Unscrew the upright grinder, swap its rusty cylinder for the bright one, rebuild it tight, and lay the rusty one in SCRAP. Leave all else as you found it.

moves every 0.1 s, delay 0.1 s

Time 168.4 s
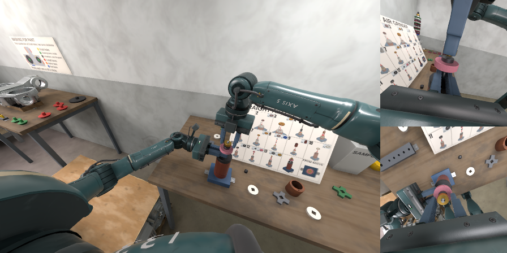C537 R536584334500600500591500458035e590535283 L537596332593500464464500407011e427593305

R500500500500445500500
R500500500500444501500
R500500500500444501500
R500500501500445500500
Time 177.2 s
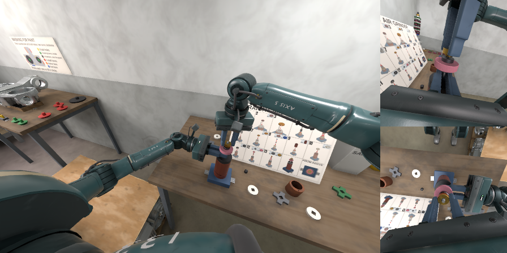C537 R535584334500600500401500512027e589537283 L537596332593500464464500407011e427594305

R500500500500555500500
R499500500500555500500
R499500500500555500500
R499500500500555500500
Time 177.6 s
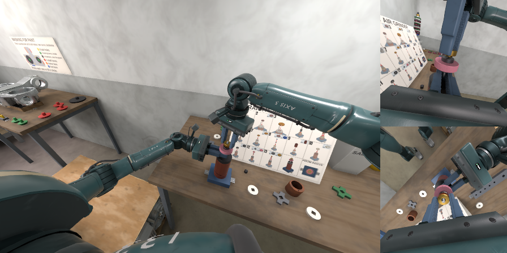C537 R535584334500600500442500581027e589537283 L537596332593500464464500407011e427594305

R499500500500555500500
R499500500500555500500
R499500500500556500500
R499500500499555500500
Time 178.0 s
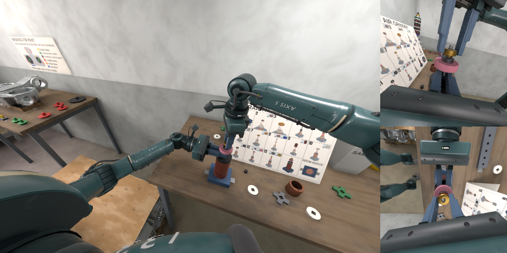C537 R535584334500600500520500598027e590537283 L537596332593500464464500407011e427594305

R499500500499554500500
R499501500500555500500
R499501500500556500500
R500501501500555500500e501496499
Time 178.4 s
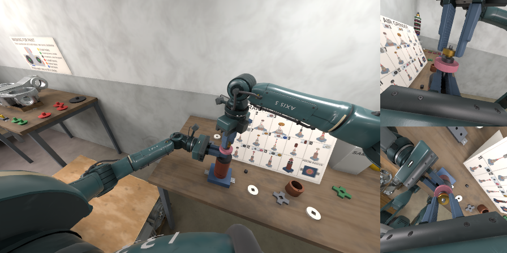C537 R535584334500600500585500552027e590536283 L537596332593500464464500407011e428594305

R500501501500555500500
R500501501500555500500
R500501501500556500500
R500501501500556500500
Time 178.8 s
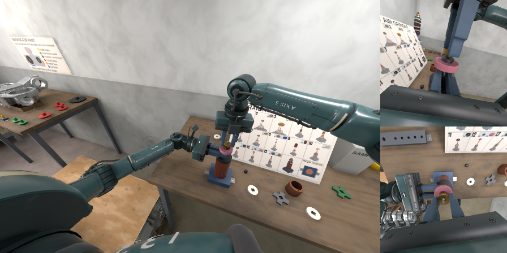C537 R535585334500600500596500473027e590535283 L537597332593500464464500407011e428594305

R500501501500555500500
R500501500500555500500
R500501500500555500500
R500501500499556500500
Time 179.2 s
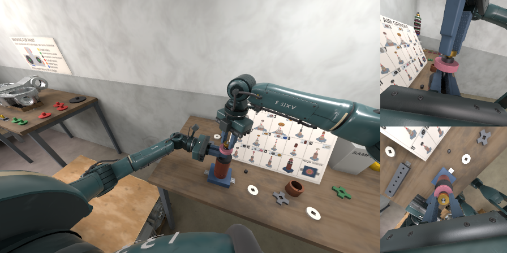C537 R535585334500600500546500411027e590535283 L537597332593500464464500407011e428594305

R500501500499555500500
R500501500500547500510
R501501500500509500508
R501500500499468500500
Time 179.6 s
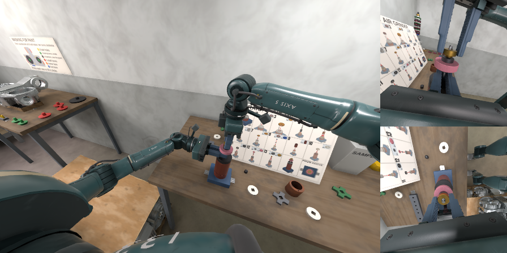C537 R535585334500600500469500405028e590534283 L537597332593500464464500407011e428594305

R500500500499449500500
R499500500500445500500
R500500500500445501500
R500500500500445501500
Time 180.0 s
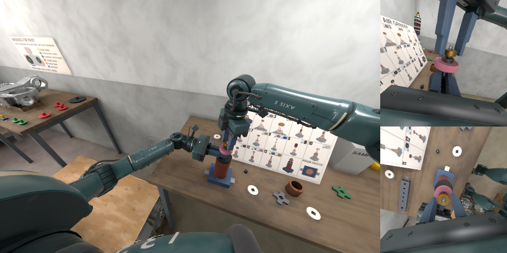C537 R535585334500600500530500405035e589535283 L537597332593500464464500407011e428594304

R500500500500445500500
R500499500501445500500
R500500500501445501500
R500500500500445501500
